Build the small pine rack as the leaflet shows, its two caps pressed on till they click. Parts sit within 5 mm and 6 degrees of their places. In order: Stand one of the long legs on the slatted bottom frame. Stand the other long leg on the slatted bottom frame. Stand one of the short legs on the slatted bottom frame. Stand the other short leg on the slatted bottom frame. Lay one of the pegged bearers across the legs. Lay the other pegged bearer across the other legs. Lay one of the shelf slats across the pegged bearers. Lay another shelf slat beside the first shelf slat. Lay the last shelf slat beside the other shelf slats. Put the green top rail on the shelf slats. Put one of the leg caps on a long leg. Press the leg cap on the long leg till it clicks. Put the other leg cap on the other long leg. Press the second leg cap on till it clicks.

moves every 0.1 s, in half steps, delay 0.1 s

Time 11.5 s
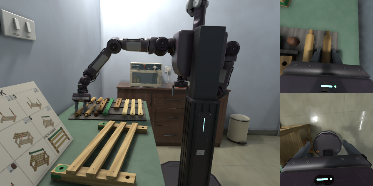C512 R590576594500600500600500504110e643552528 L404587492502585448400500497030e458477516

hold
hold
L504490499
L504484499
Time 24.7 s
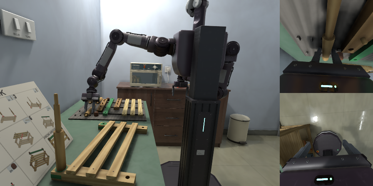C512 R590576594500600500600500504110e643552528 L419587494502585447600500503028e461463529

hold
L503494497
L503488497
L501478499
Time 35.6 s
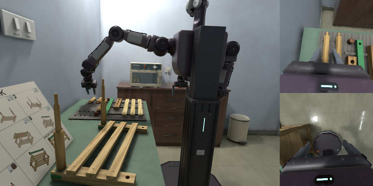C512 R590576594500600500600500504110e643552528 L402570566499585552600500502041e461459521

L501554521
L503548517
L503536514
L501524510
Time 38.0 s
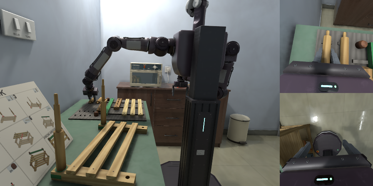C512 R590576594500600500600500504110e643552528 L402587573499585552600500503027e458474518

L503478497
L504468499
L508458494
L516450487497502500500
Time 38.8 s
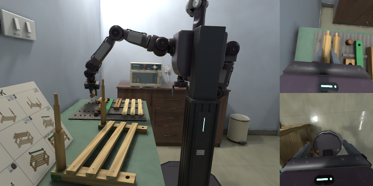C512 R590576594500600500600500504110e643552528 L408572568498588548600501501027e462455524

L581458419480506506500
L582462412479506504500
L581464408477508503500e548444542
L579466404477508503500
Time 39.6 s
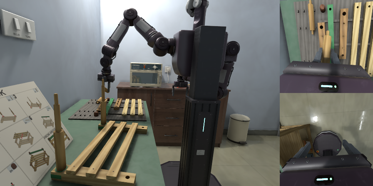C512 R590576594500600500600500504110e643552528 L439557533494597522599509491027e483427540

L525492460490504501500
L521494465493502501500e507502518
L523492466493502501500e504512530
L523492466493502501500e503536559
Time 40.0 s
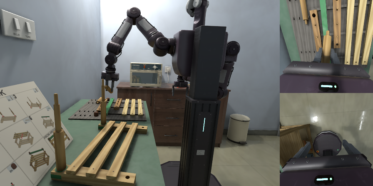C512 R590576594500600500600500504110e643552528 L448554520492599513599510487027e486425543

L530490459493502501500e497572591
L542486432487504504500e494572574
L555482402482506507500e489544531
L561482388480506506500e479526501
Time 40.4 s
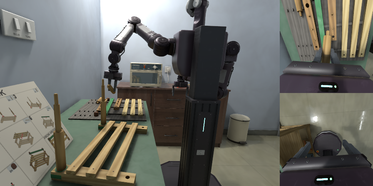C512 R590576594500600500600500504110e643552528 L453552512491599507598510485027e486437558

L561484383479506504500e469524486
L558486385477506506500e462530473
L555488385477506506500
R501500501 L551490384477508506500e450516436
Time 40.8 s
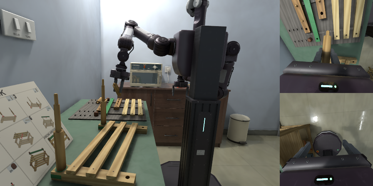C512 R590576594500600500600500504110e643552528 L467549485485598490597513478027e479443555

L548492381477508506500e448518419
L547494380477506506500
L544496380477506506500
L541498380479506507500e450584400
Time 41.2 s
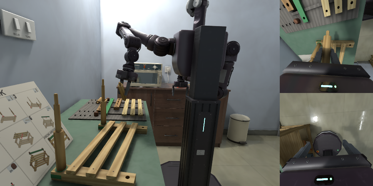C512 R590576594500600500600500504110e643551528 L477547459480595475595512470027e467450538

L538498377479506507500e460598395
L534500376476506507500
L531502376476508507500
L530504377479508507500
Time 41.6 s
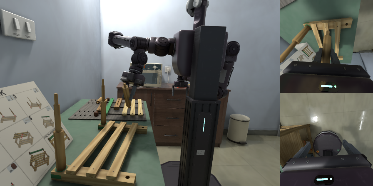C512 R590576594500600500600500504110e643552528 L485547433474588460593511464027e458470515

L527506377479506507500
L523506376477506508500
L517508376477506508500
L514510376476506507500
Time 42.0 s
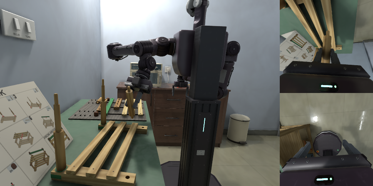C512 R590576594500600500600500504110e643552528 L491549405468579448590509457027e462489494

L511512376476506507500
L507512377476506507500
L503514378477506508500e537534455
L500518384479506507500
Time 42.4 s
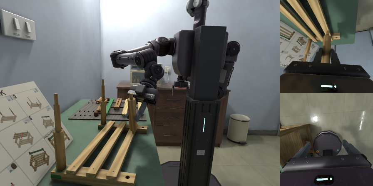C512 R590576594500600500600500504110e643552528 L493551378461568438587505451027e471499481

L499520391479506507500
L496522408480504506500e540516460
L494526429484502504500e537522472
L493528456490500504500e530522482
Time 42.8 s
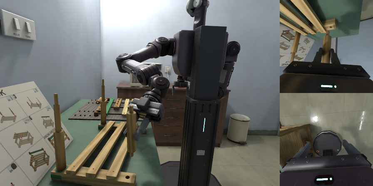C512 R590575594500600500600500504110e643552528 L494556354455557431584501446027e481505470

L494526475493500504500e521518490
L496524490e511508494
L499520499
L499508501
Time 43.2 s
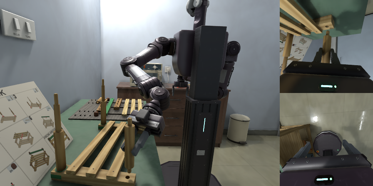C512 R590576594500600500600500504110e643552528 L493563347454553429584500445027e486508466

hold
hold
hold
hold
hold
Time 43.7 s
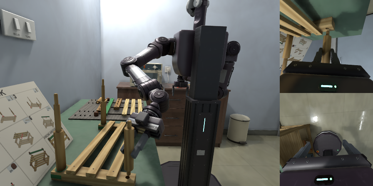C512 R590576594500600500600500504110e643551528 L493564347454552428584500446027e486508466

L501500501
L500500503
hold
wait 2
L501502501
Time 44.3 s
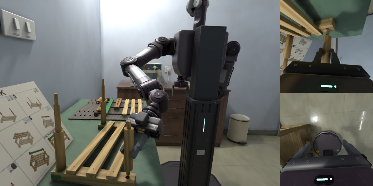C512 R590576594500600500600500504110e643551528 L492564348454552428584500446027e486508467

L501504501
L500504500
L499506501
L500510503
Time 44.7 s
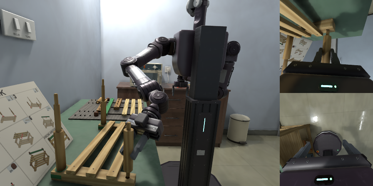C512 R590576594500600500600500504110e643551528 L492566348454552428584500446027e486509467

L501512501
L503518500
L501524501
L501520501
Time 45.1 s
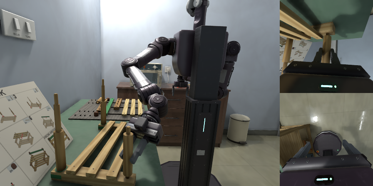C512 R590576594500600500600500504110e643551528 L492569348454552428584500446027e487510466

L503514503
hold
hold
L501502501501500501514
hold
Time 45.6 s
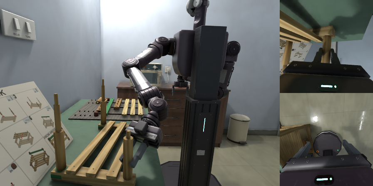C512 R590576594500600500600500504110e643551528 L492572348454552428584500446027e488511466

hold
hold
hold
hold
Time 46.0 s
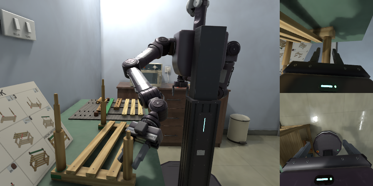C512 R590576594500600500600500504110e643552528 L492572348453552428584500446041e488511466

hold
L506494506
L510486513
L516478524
L521470533
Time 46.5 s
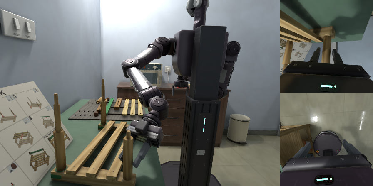C512 R590576594500600500600500504110e643551528 L493571349453552428584500446041e487510467

L521468533
L521472530
L517478523
L511482517
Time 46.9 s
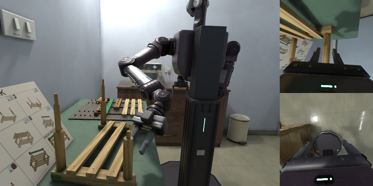C512 R590576594500600500600500504110e643551528 L497565356454552428584500446041e482509471

L507490510
hold
hold
hold
hold
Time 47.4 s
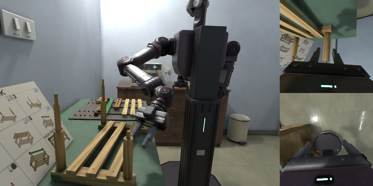C512 R590576594500600500600500504110e643551528 L498563358453552428584500446041e481509472

R500496500 L503496500
R500486500e500488500 L503486500e500486500
R503474500e500472500 L503472500e500470500
R503462500e500462500 L500460500e500460500
R503452500e500460503 L501452501e499458501
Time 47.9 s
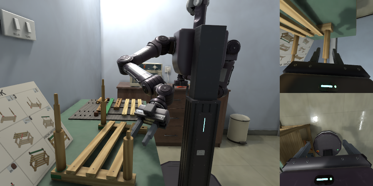C512 R589573594500600500600500504110e643549528 L499560358453552428584500446041e481505472

R501448501e499458504 L503448500e497458503
R501452501e499458504 L503452500e499458501
R503458500e499460501 L501458501e500458500
R501464499e500460500 L501462501e500460500
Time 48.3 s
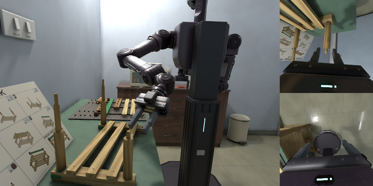C512 R590562594500600500600500504110e642539529 L499549358453552428584500446041e481496472

R501462499e500460500 L503460500e500460500
R503460500e500460500 L503460500e500460500
R501460501e500460500 L503460500e500460500
R501462501e500460500 L501460501e500460500
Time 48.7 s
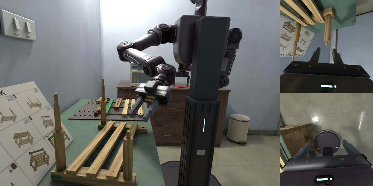C512 R590554594500600500600500504110e642531529 L499541358453552428584500446041e480487472

R501462501e500460500 L501460499e500460500
R503460500e500460500 L501460499e500460500
R501464499e501460499 L503464500e500462500
R501476499e501464496 L501474501e501466501
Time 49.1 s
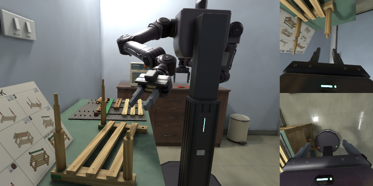C512 R590544594500600500600500504110e642522529 L499531358454552428584500446041e481478472

Le500482500
hold
hold
hold
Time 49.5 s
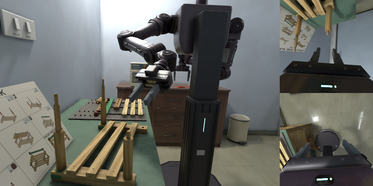C512 R590542594500600500600500504110e643517528 L499529358453552428584500446041e481474472

R501498501
L501498501
L499498510503500497500
L494496523506498497500
L484494544510498496500
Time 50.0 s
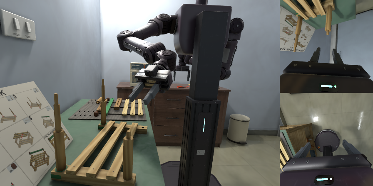C512 R590541594500600500600500504110e643517528 L498528359454553429584500446041e480474473

L476494566516498493500
L467494589521498490500e456480555
L462494606523496489500e452452554
L458498613525496489500e446432554
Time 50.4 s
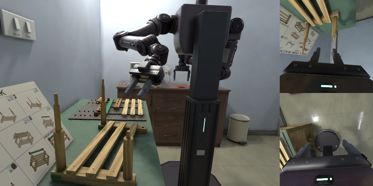C512 R590541594500600500600500504110e643517528 L493527373458563434585502448041e473472482

L456506620527498487500e453428558
L455510622527498487500
L455514622525498489500
L455516622525498489500
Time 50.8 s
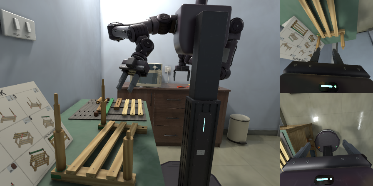C512 R590541594500600500600500504110e643517528 L483528399466577446587503451041e462457496

L456518623525498489500
L458520622524498490500
L458522619523496489500
L458522619523496489500
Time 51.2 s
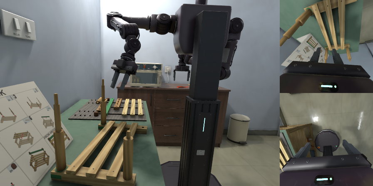C512 R590541594500600500600500504110e643517528 L473532426473588460588505453041e458438512

L458524619523498489500
L458526616523498489500
L458526616521496490500
L456526617521496490500
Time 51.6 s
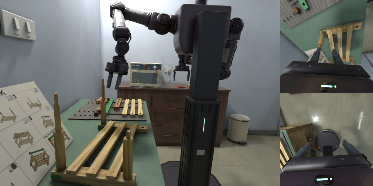C512 R590541594500600500600500504110e643517528 L463537452482595475590505456041e462422524

L458526616521498490500
L458526616521498490500
L456528615521498490500
L456528617521498490500
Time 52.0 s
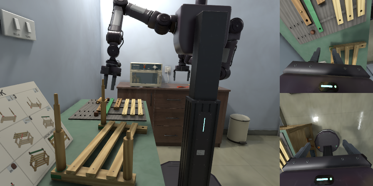C512 R590541594500600500600500504110e643517528 L453544478490599490591505459041e465413528

L458528616521496490500
L458528616521496490500
L459530617523498492500
L459528615523498492500
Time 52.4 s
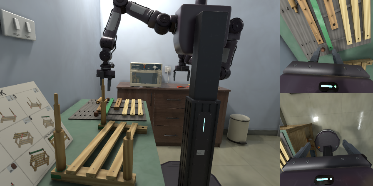C512 R590541594500600500600500504110e643517528 L443550505498600505592504462041e465413527

L459528615524496490500
L458528616524496490500
L458528616524498490500
L458526616524498490500
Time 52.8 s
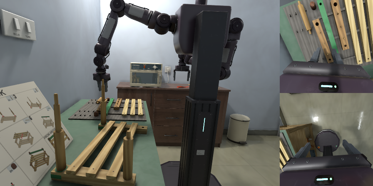C512 R590541594500600500600500504110e643517528 L434557531505597523594503465041e462420522

L459526615525496489500
L462524606524496490500
L466520593521496490500
L473512575518498493500
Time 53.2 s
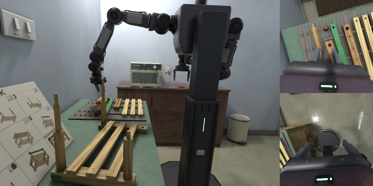C512 R590541594500600500600500504110e643517528 L424563556513591540594501467041e458435516

L482508555514498494500
L492504528
L500500506
L503496500501500501500
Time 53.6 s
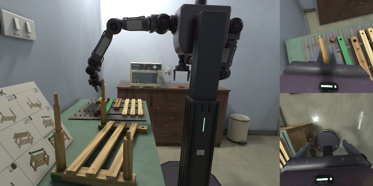C512 R590541594500600500600500504110e643517528 L419566569517585549595499469041e458447514

hold
B501500501
B507498507
L503498497 B519494517
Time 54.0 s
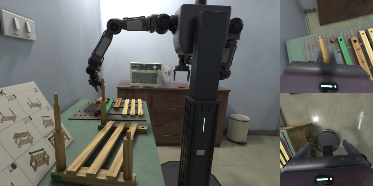C512 R590541594500600500600500505110e643517528 L419566569517585550595500469041e458447514

B532490528
B541488535
B544487538
B541487536
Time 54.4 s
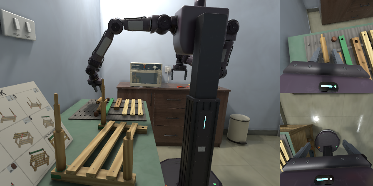C512 R585541606500600500599500512110e644517544 L418566567513585551597500476041e461447516

B534490530
B522494520
B510497510
B508496508
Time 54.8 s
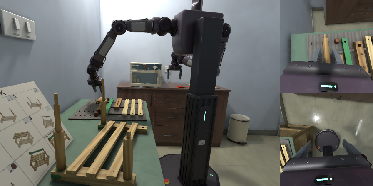C512 R579542622500600499598500521110e643517564 L416566568508586551599500485041e463447520

B517491517
B530484529
B540480537
B544479539
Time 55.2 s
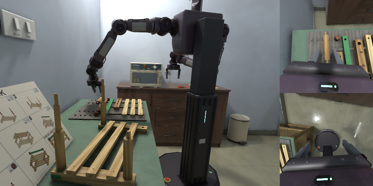C512 R577541624500600501597499525110e643517575 L416566564506585552599500489041e466447521

B540481536
B532484529
B520490518
hold
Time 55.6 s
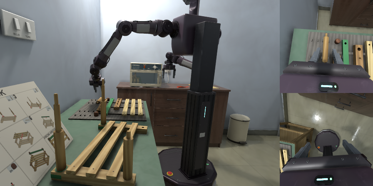C512 R570542646500600499593500536110e642517599 L417566567500586552600500501041e472448526

hold
hold
hold
hold
